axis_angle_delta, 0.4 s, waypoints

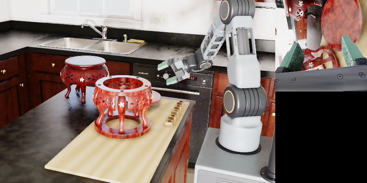R 418 -306 1081, 89 6 -46, -41 -36 -84, 78. Base. Camera 56 1137 1519, 30 -89 -33, -94 -33 2

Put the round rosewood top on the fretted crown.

position: -0.1 -6.1 -4.4; rotation: 0.65 -0.31 0.69 28.6
base: 0.0 0.0 0.0
